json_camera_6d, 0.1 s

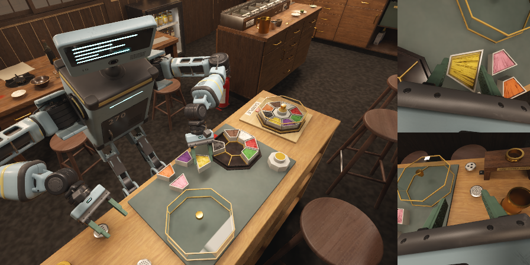R -262 286 716, 75 66 9, -47 62 -63, 68. L 18 116 967, 15 96 24, -97 19 -15, 57. Base. Camera 855, -4 -73 -68
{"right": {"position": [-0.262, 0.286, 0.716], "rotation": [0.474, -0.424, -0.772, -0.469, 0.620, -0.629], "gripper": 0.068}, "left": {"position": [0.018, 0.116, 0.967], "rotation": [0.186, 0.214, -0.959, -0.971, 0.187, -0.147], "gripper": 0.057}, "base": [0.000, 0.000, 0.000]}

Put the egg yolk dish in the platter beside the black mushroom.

{"right": {"position": [-0.263, 0.286, 0.717], "rotation": [0.472, -0.423, -0.773, -0.470, 0.621, -0.627], "gripper": 0.068}, "left": {"position": [0.062, 0.095, 0.998], "rotation": [0.393, 0.159, -0.906, -0.882, 0.345, -0.322], "gripper": 0.048}, "base": [0.000, 0.000, 0.000]}
